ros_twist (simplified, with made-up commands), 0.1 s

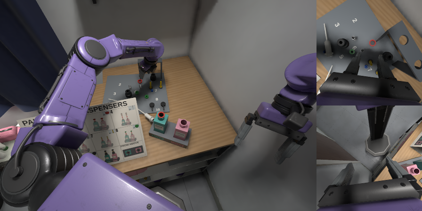R 362 -146 312, -48 0 -88, 0 100 0, 94. L 652 405 127, 6 36 -93, 98 -20 -1, 48. Base. Head 28 54. Camera 115 34 699, 52 27 -81, 46 -89 0

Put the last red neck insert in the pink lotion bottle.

right_twist: {linear: {x: 0.000, y: 0.000, z: 0.000}, angular: {x: 0.00, y: 0.00, z: 0.00}}
right_gripper: {position: 0.094}
left_twist: {linear: {x: 0.047, y: 0.122, z: -0.054}, angular: {x: 0.22, y: -0.16, z: -1.52}}
left_gripper: {position: 0.048}
cmd_vel: {linear: {x: 0.000, y: 0.000}, angular: {z: 0.00}}
head: {pan: 0.00, tilt: 0.00}
